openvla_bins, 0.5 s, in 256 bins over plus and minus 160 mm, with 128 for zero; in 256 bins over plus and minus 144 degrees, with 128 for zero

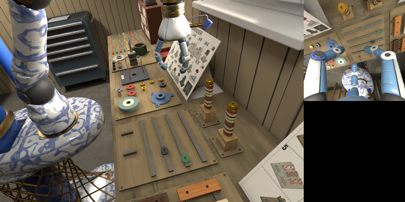R 78 -117 568, 13 78 62, -58 56 -59, 56, tips 0 -36 147, 31 18 147, -31 18 147. Base. Camera 532, -14 -78 -61

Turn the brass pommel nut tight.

done
